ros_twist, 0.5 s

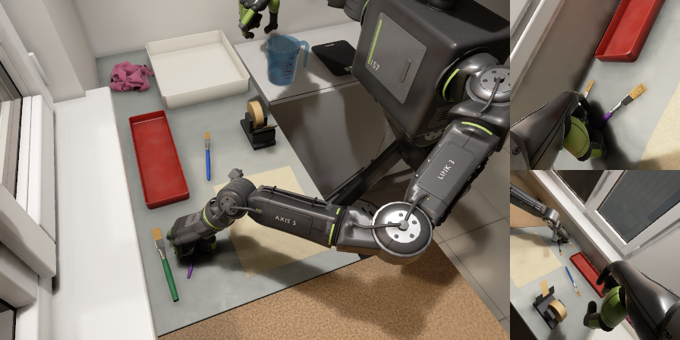R 355 -184 303, 9 2 -100, 94 33 9, 20, tips 17 22 106, 17 72 108, 6 43 74, -10 40 66, -22 39 59. L 635 144 -4, 10 18 -98, -89 46 0, 19, tips 17 -23 106, 17 -71 107, 7 -43 74, -10 -40 66, -22 -39 59. Base. Camera 638 548 743, -23 -60 -77, -94 35 1

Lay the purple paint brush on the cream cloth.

right_twist: {linear: {x: 0.000, y: 0.000, z: 0.000}, angular: {x: 0.00, y: 0.00, z: 0.00}}
right_gripper: {position: 0.020}
right_thumb: {thumb_x: 0.000, thumb_y: 0.000, thumb_z: 0.000}
right_index: {index_x: 0.000, index_y: 0.000, index_z: 0.000}
right_middle: {middle_x: 0.000, middle_y: 0.000, middle_z: 0.000}
right_ring: {ring_x: 0.000, ring_y: 0.000, ring_z: 0.000}
right_little: {little_x: 0.000, little_y: 0.000, little_z: 0.000}
left_twist: {linear: {x: 0.001, y: -0.001, z: 0.002}, angular: {x: 0.00, y: -0.01, z: 0.02}}
left_gripper: {position: 0.010}
left_thumb: {thumb_x: 0.000, thumb_y: 0.000, thumb_z: 0.000}
left_index: {index_x: 0.001, index_y: 0.010, index_z: -0.001}
left_middle: {middle_x: 0.000, middle_y: 0.000, middle_z: 0.000}
left_ring: {ring_x: 0.000, ring_y: 0.000, ring_z: 0.000}
left_little: {little_x: 0.000, little_y: 0.000, little_z: 0.000}
cmd_vel: {linear: {x: 0.000, y: 0.000}, angular: {z: 0.000}}
